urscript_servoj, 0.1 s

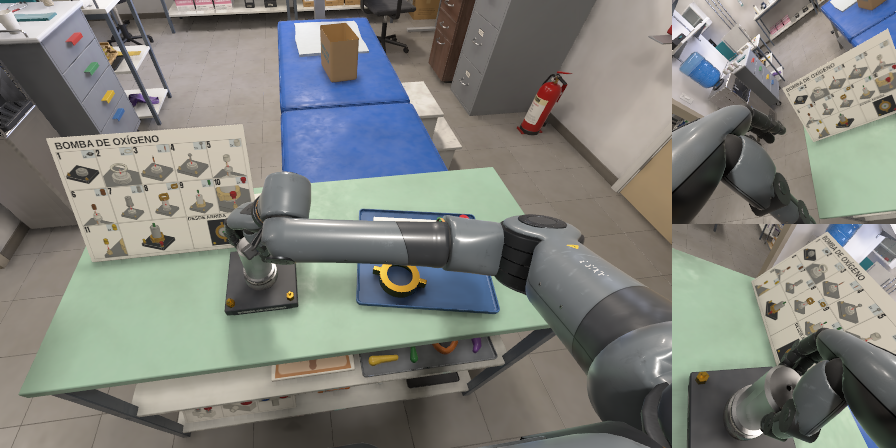R joints 53 29 -71 101 38 -56 38, 531 110 137, 0 2 -100, 67 74 2, 51, tips 17 11 124, 26 79 125, 6 78 125, -14 43 56. L joints -23 71 63 142 82 -103 44, 359 422 455, -1 0 -100, -95 -30 1, 96, tips 17 13 122, 29 -106 123, 6 -107 125, -18 -107 121. Torso joints 769. Base. Head -8 50. Camera 127 -10 678, 63 -9 -77, -14 -99 0
servoj([0.9323, 0.5106, -1.2317, 1.7681, 0.6559, -0.9814, 0.6631]) # right
rq_move(120) # right
set_thumb([0.017, 0.011, 0.124]) # right
set_index([0.026, 0.079, 0.125]) # right
set_middle([0.006, 0.078, 0.125]) # right
set_ring([-0.014, 0.043, 0.056]) # right
servoj([-0.3980, 1.2352, 1.1008, 2.4790, 1.4326, -1.8062, 0.7595]) # left
rq_move(0) # left
set_thumb([0.017, 0.013, 0.122]) # left
set_index([0.029, -0.106, 0.123]) # left
set_middle([0.006, -0.107, 0.125]) # left
set_ring([-0.018, -0.107, 0.121]) # left
set_torso([0.769])
set_base([0.000, 0.000, 0.0000])
set_head([-0.1375, 0.8787])

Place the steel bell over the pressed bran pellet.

servoj([0.9276, 0.5084, -1.2346, 1.7662, 0.6483, -0.9777, 0.6646]) # right
rq_move(160) # right
set_thumb([0.019, 0.032, 0.121]) # right
set_index([0.026, 0.068, 0.123]) # right
set_middle([0.006, 0.068, 0.121]) # right
set_ring([-0.013, 0.043, 0.056]) # right
servoj([-0.3983, 1.2316, 1.1042, 2.4821, 1.4336, -1.8086, 0.7589]) # left
set_head([-0.1363, 0.8783])
